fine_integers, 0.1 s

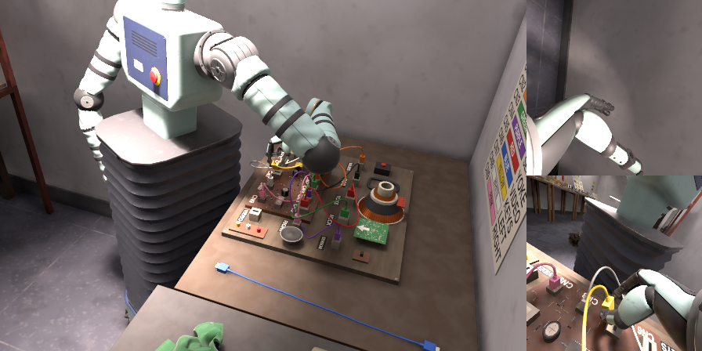R 185 -245 889, -31 -17 -93, -49 87 1, 8, tips 14 24 104, 13 52 105, 6 37 53. L 53 303 710, 94 1 34, -27 -61 74, 81, tips 13 10 103, 18 -89 104, 3 -90 105. Base. Camera -592 -1055 1613, 55 61 -56, 76 -65 4
18521,-24456,88883,7110,-26914,1235,810,1374,2414,10390,1288,5219,10512,578,3748,5316,5256,30336,70971,13228,6574,19021,8060,1270,1037,10330,1781,-8909,10424,344,-8960,10523,0,0,0

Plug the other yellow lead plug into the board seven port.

18503,-24404,88187,7108,-26985,1260,0,1515,3740,9985,1495,3970,10095,574,3702,5341,5246,30333,70971,13214,6558,19034,8060,1267,1025,10334,1784,-8896,10429,343,-8945,10527,-1,2,0
